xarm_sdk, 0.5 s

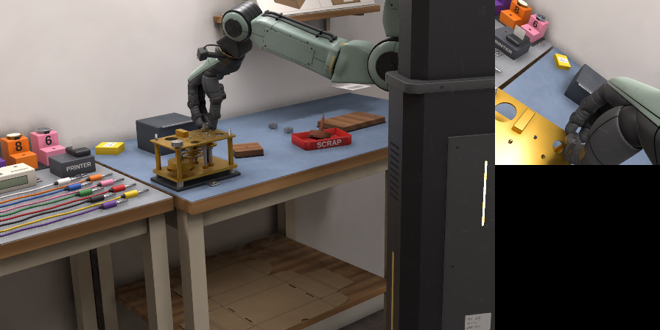R 414 382 112, 0 1 -100, 89 46 0, 12, tips 20 40 148, 32 71 150, 8 71 149, -13 52 67. Base. Camera -1268 537 510, 95 -14 -29, -15 -99 -4
arm.set_servo_cartesian([414.0, 382.5, 111.9, 179.9, -0.4, 117.3])
arm.set_gripper_position(88)
arm.move_thumb(19.6, 40.2, 148.2)
arm.move_index(32.1, 71.1, 150.3)
arm.move_middle(7.6, 71.4, 149.3)
arm.move_ring(-13.5, 51.6, 67.4)
base.move(0.0, 0.0, 0.0)

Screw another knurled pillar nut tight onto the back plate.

arm.set_servo_cartesian([414.1, 382.4, 112.8, 179.9, -0.1, 111.6])
arm.set_gripper_position(2)
arm.move_thumb(24.6, 63.8, 139.7)
arm.move_index(28.7, 57.5, 145.4)
arm.move_middle(7.2, 61.2, 144.6)
arm.move_ring(-13.5, 52.0, 67.9)
base.move(0.1, 0.0, 0.0)
